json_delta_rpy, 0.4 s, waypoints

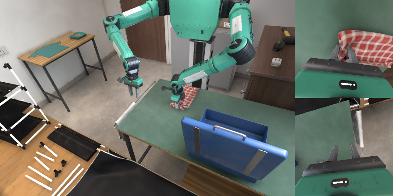R 661 -163 912, 14 1 -99, -4 -100 -1, 39. L 491 55 765, -9 1 -100, -100 -1 9, 30. Base. Camera 1303 418 1610, -61 -46 -65, -52 85 -11

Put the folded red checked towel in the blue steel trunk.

{"right": {"position": {"x": 0.9, "y": -0.5, "z": -1.0}}, "left": {"position": {"x": -8.1, "y": 0.3, "z": -2.4}, "rotation": {"roll": 0.1, "pitch": -0.2, "yaw": -0.3}, "grip": 0.15}, "base": {"forward": -0.1, "left": -0.1, "turn_left": 0.0}}
